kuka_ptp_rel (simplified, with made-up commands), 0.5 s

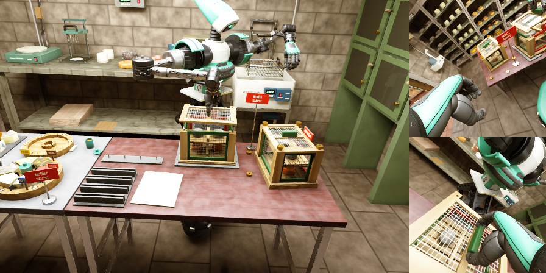R joints 94 87 -90 118 128 -98 -101, 283 -298 255, 0 2 -100, -70 71 2, 65, tips 16 7 124, 22 87 126, 3 88 126, -10 40 59, -21 40 53. L joints 118 104 -84 132 110 -79 -5, 323 306 384, 0 0 -100, -79 61 0, 32, tips 15 -24 124, 21 -70 125, 4 -70 125, -13 -71 122, -28 -73 109. Torso joints 323. Base. Camera 1138 -1185 766, -62 63 -47, 70 71 3

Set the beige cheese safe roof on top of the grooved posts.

R: PTP_REL {A1 -1.57, A2 -0.53, A3 -0.85, A4 0.65, A5 -2.37, A6 1.31, A7 -1.81}
R: GRIP(50.8)
L: PTP_REL {A1 0.02, A2 0.05, A3 0.02, A4 0.03, A5 0.02, A6 -0.02, A7 -0.01}
